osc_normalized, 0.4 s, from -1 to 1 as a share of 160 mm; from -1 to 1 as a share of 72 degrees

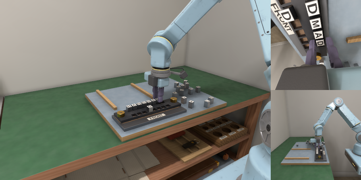R 488 -11 67, 0 0 -100, 100 0 0, 21. Camera -37 391 363, 81 -46 -37, -50 -87 0

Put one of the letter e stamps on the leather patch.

[0.114, -0.233, 0.116, -0.001, -0.001, -0.248, 0.42]
